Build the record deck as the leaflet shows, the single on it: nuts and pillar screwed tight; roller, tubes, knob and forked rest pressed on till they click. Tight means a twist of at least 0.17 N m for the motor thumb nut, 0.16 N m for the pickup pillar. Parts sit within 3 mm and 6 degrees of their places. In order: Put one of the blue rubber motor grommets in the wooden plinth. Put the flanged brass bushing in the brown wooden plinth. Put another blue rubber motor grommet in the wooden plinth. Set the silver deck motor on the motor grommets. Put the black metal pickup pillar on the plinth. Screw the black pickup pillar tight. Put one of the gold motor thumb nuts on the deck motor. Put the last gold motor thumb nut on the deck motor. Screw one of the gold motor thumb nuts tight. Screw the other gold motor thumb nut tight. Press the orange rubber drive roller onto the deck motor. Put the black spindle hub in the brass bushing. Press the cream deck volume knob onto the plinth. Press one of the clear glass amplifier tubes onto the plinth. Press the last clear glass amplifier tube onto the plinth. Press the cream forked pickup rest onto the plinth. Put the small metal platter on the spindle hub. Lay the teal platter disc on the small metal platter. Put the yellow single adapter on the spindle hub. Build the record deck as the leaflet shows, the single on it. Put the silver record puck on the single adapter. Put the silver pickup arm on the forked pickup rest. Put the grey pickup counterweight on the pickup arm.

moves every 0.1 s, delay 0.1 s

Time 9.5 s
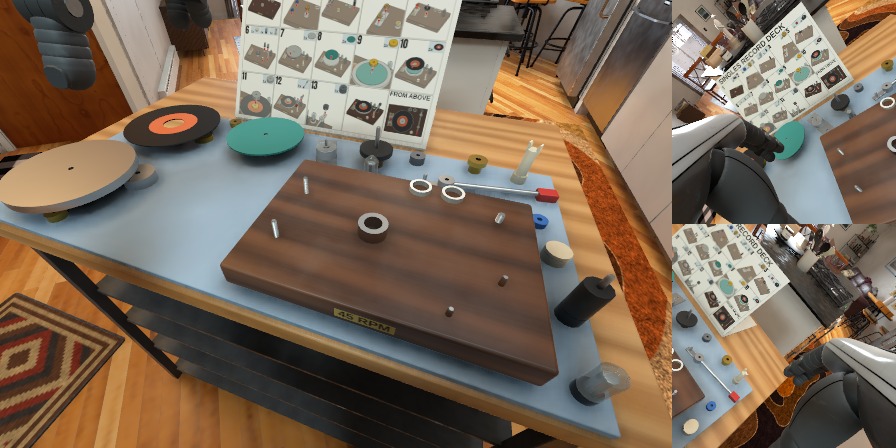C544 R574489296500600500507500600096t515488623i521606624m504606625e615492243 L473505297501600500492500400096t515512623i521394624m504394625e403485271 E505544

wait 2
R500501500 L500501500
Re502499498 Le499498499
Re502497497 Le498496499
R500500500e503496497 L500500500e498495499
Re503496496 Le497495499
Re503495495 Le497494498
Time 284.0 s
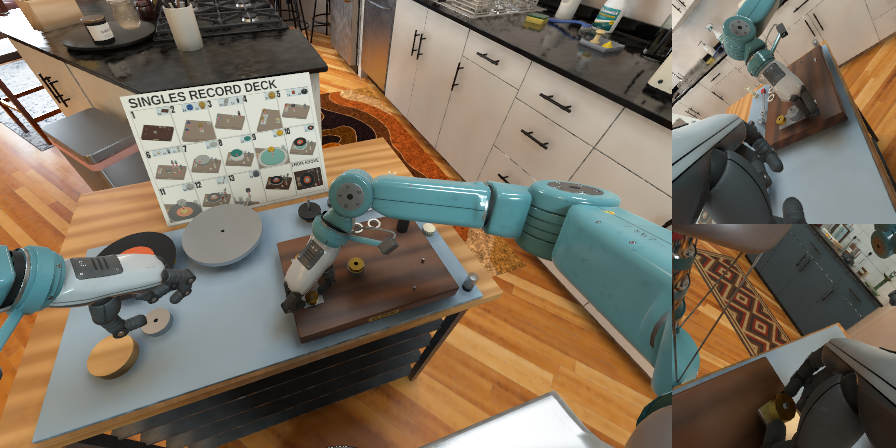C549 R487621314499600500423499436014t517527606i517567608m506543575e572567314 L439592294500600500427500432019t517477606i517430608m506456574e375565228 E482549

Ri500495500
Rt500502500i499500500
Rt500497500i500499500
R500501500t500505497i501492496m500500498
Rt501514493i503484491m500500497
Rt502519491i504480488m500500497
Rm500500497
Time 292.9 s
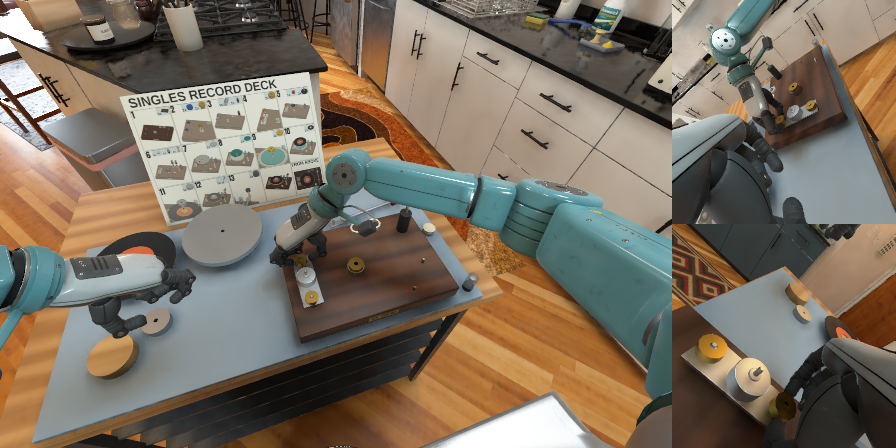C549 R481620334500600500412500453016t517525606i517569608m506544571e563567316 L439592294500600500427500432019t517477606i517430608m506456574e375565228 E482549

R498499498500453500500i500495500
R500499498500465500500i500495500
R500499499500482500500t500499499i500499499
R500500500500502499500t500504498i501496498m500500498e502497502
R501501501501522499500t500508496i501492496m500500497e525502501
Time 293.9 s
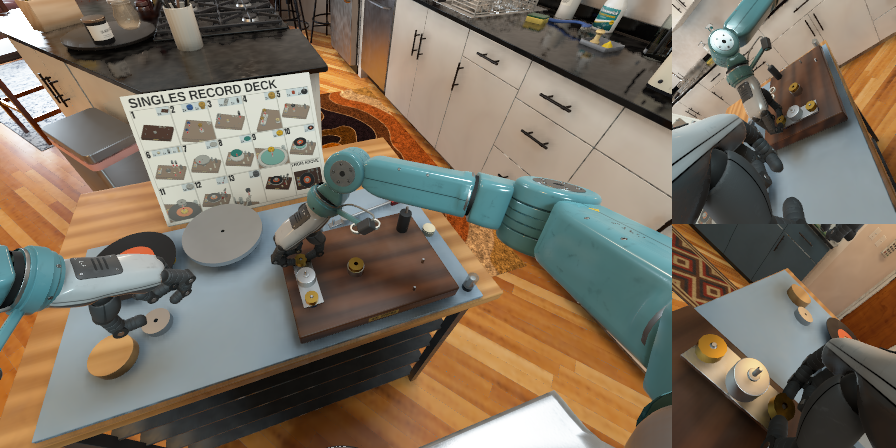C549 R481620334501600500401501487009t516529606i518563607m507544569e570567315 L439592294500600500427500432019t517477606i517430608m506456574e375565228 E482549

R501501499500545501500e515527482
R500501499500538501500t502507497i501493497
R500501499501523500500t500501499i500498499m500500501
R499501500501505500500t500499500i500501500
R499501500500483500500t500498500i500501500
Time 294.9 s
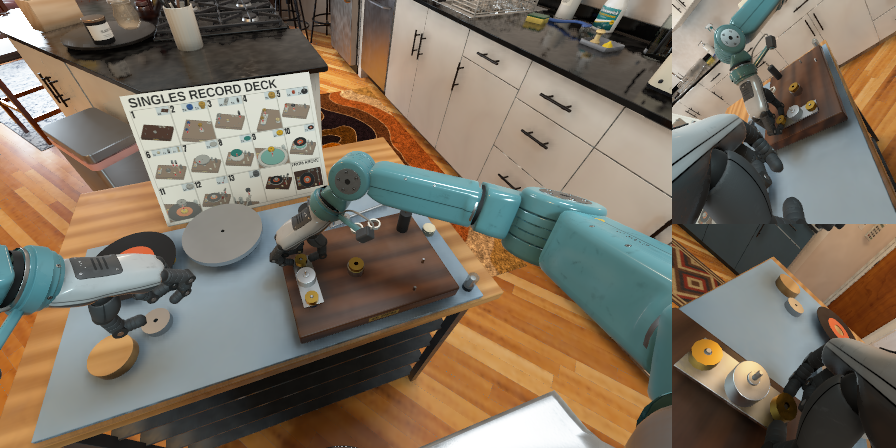C549 R481620334500600500408500462017t516524607i518569608m507544568e565569315 L439592294500600500427500432019t517477606i517430608m506456574e375565228 E482549

R498499499500450501500t501505500i499495500
R499499498500457500500t501505500i500495500
R500499499500473500500i501496500
R500500500500491500500t500500499i500499499
R501501500501513499500t500504497i501495497m500500498e515501501
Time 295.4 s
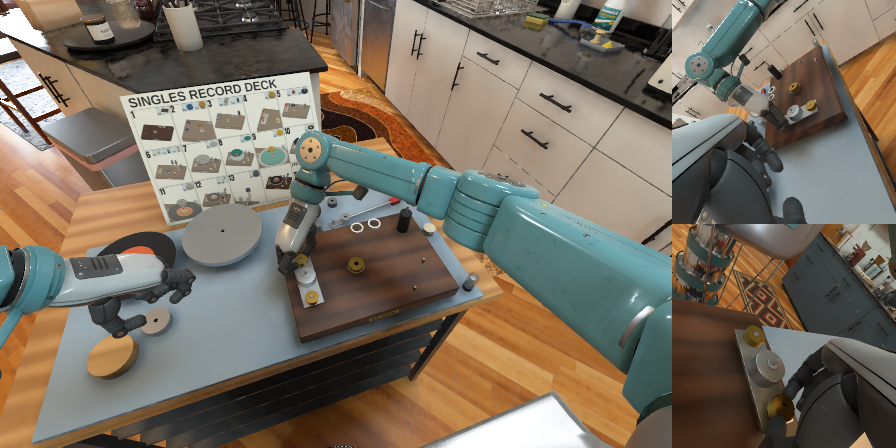C549 R481620334499600499446499416011t517528607i518564608m507544574e548565316 L439592294500600500427500432019t517477606i517430608m506456574e375565228 E482549

R501501500501531499500t500508496i501492496m500500497
R501501501500544500500t501509496i502491496m500500497
R501501501500551500500t502510496i502489496m500500497
R502501500500553500500t501510496m500500497
R501501499500552501500m500500497e532515486
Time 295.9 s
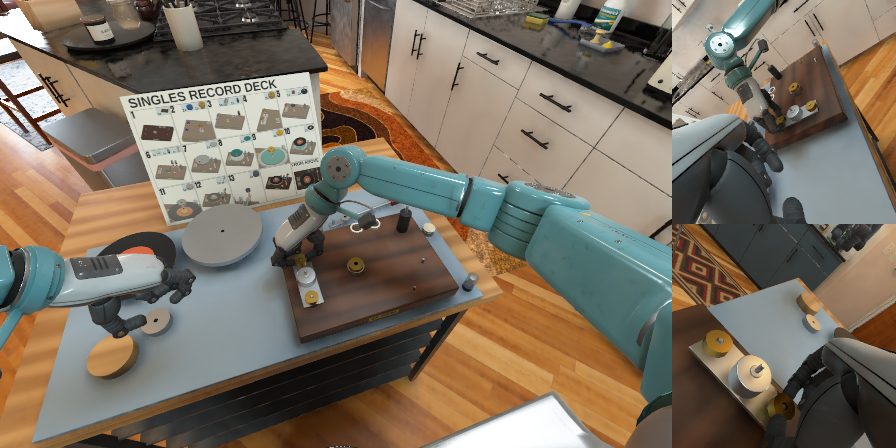C549 R481620334501600501402501478009t518529606i518563607m507544569e569569314 L439592294500600500427500432019t517477606i517430608m506456574e375565228 E482549

R501501499500548501500m500500497e519524481
R501501499500543501500t500508496i501491496
R500501499500530500500t500503498i500496498m500500501
R500501499500513500500t500499500i501500500
R499501499500491500500t500498500i500501500
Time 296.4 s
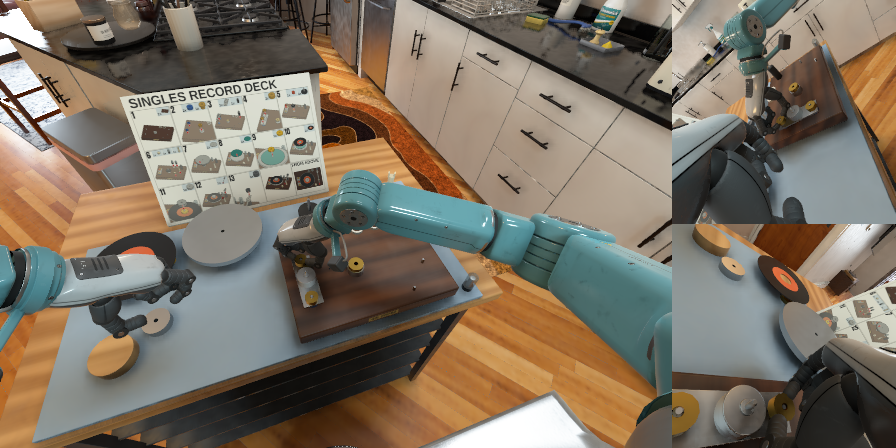C549 R481620334500600500408500539010t517529606i518564608m507544568e574577308 L439593294500600500427500432019t517477606i517430608m506456574e375565228 E482549

R499501499500471500500t500497500i500502500
R499500500500459500500t500497500i499502500
R499500501500453500500t500496500i500504500
R499499500499449500500t500498500i500503500
R499499499499447500500t500501500i500501500m500500506
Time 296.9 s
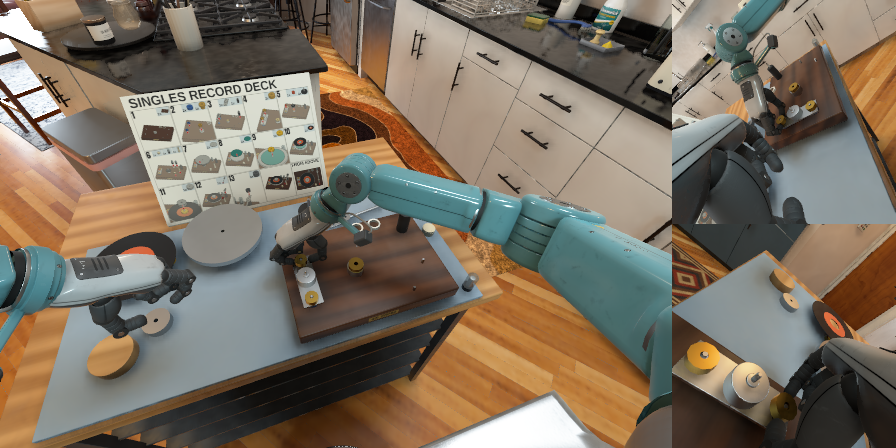C549 R481621334501600500406501467017t517524606i518568608m507544568e566571313 L439593294500600500427500432019t517477606i517430608m506456574e375565228 E482549

R498499499500449501500t500505500i500495500
R499499499500454501500t500505500
R499499499500468500500t500504500i500495500
R499499499500486499500t500500499i501498499
R500500500500507499500t500505498i501495497m500500498
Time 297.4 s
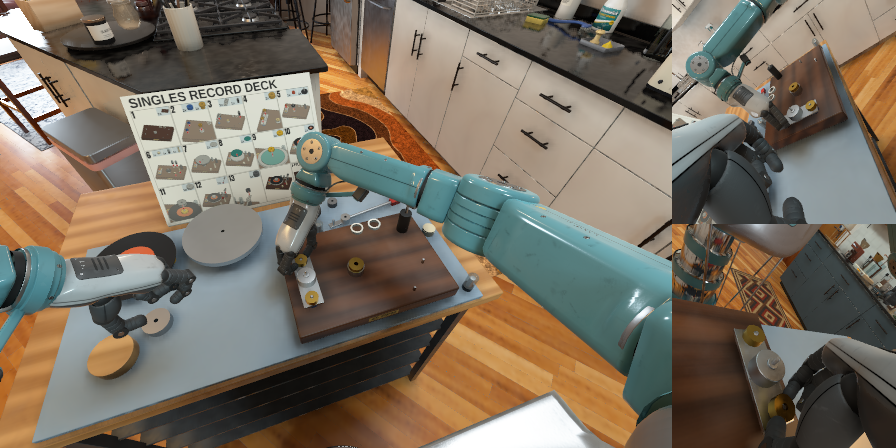C549 R481620334499600500446499416012t518527607i518564608m507544574e547566316 L439593294500600500427500432019t517477606i517430608m506456574e375565228 E482549

R501501501500526499500t500508496i501492495m500500497e529507500
R501501501501540500500t500505498i500496498m500500497
R502501501501549500500t501503499m500500497
R502500500500553500500t501504498m500500497
R501500499500552501500t501505498i501494498m500500497e535514486
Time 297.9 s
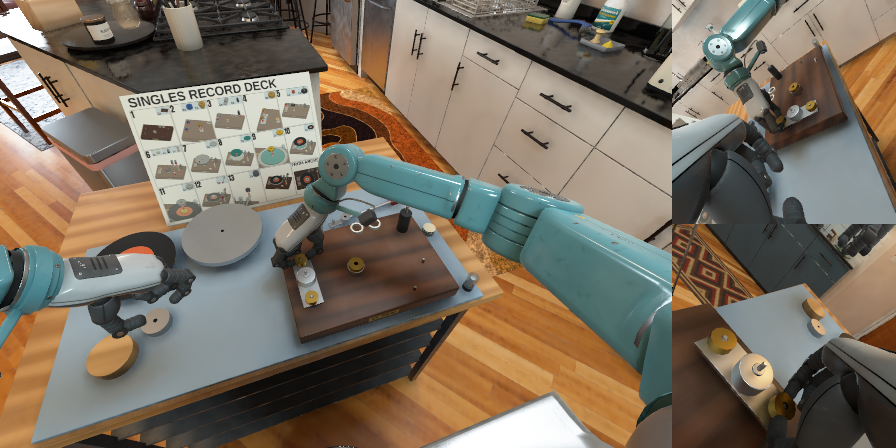C549 R481620334501600500404501473010t517529606i518564607m507544569e567570313 L439592294500600500427500432019t517477606i517430608m506456574e375565228 E482549

R500501499500549501500t501507497i501492497m500500497e521525479
R500500499500545501500i502491496m500500497
R500500499501534501500t502508496m500500497
R499500500501516501500m500500497
Rm500501498
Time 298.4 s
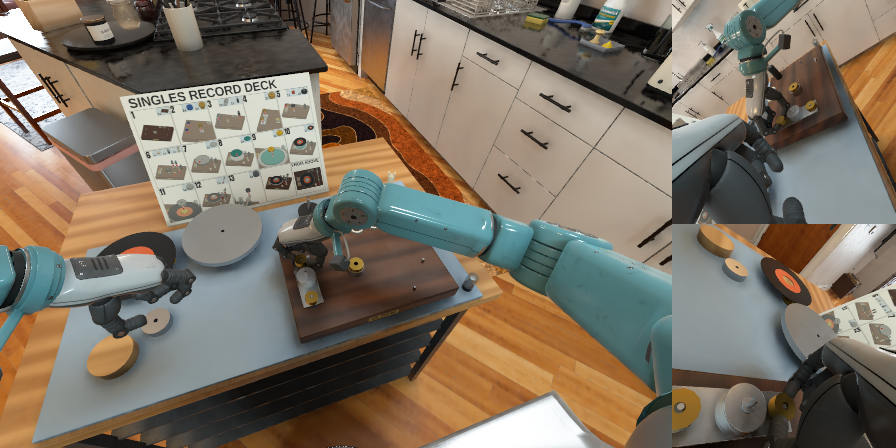C549 R482620334500600500407500537010t517529606i518564607m507544564e573579306 L439592294500600500427500432019t517477606i517430608m506456574e375565228 E482549

R499500499500501500500m500501498
hold
hold
R499500499500501500500t501504498i500495498
R499500499500499500500t500500499i500499500m500500501
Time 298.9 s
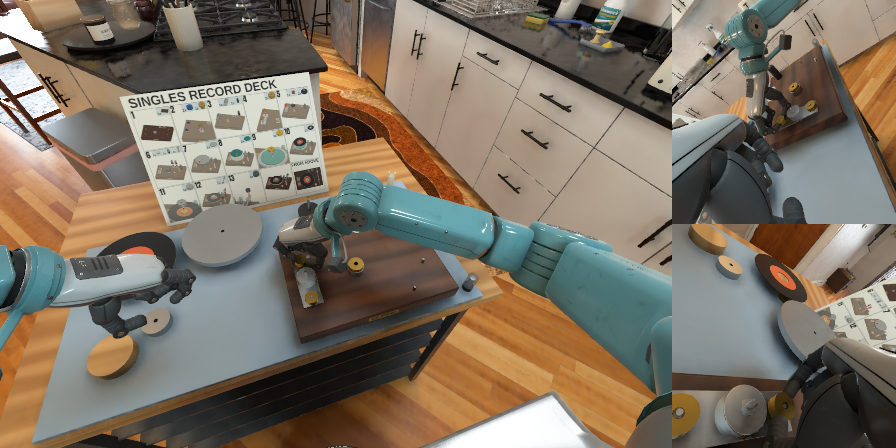C549 R482620334500600500408500539010t517529606i518564607m507545563e573579306 L439592294500600500427500432019t517477606i517430608m506456574e375565228 E482549

R498500499500485500500t500499500i500501500
R498501499500468499500t500498500i500502500
R499501500500456500500t500497500i500502500e487488512
R499500501500450500500t500497501i500503500
R498499500500447500500t500497500i500503500m500499501
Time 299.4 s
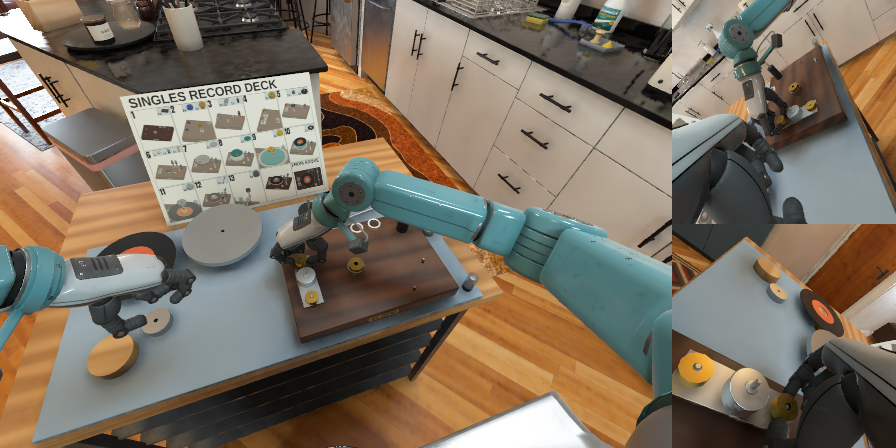C549 R481621334500600500402500481015t516526606i518567608m507545563e568574311 L439592294500600500427500432019t517477606i517430608m506456574e375565228 E482549

R498498500500446500500t501502500i500497500m500499511
R499499499499450501500t501505500i500495500
R499499499499457500500i500495500
R500500499500474500500t500504500i500497500
R500500499501492500500t500501499i500497499
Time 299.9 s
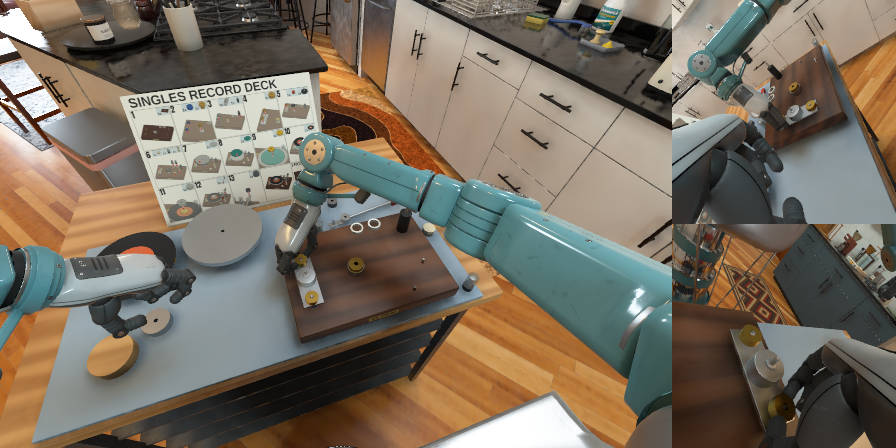C549 R481620334499600499445499416010t518529607i518564608m507544574e547567315 L439592294500600500427500432019t517477606i517430608m506456574e375565228 E482549

R500501500501513499500t500505497i501494497m500500497
R501501501500531499500t501509495i502490495
R501500501500544500500m500500497
R501501501500550500500t501511495i502489495m500500497
R502501500500552500500m500500497e543509490
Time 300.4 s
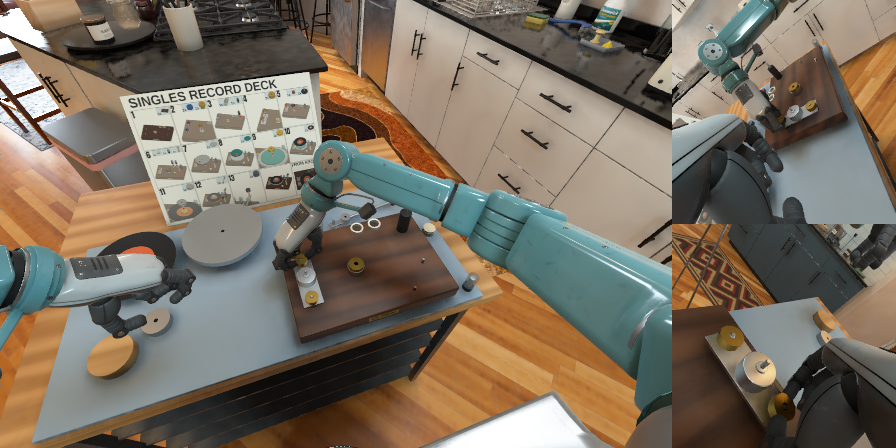C549 R481620334500600500409500460010t518529606i518563607m507544570e563573312 L439592294500600500427500432019t517477606i517430608m506456574e375565228 E482549

R502501500500552500500t501510496m500500497
R501501500500548500500
R501501499501543501500t500508496i501491496m500500498
R500500499501529501500t500503499i500496499m500500499
R500500500500513500500t500499500i501500500m500500501
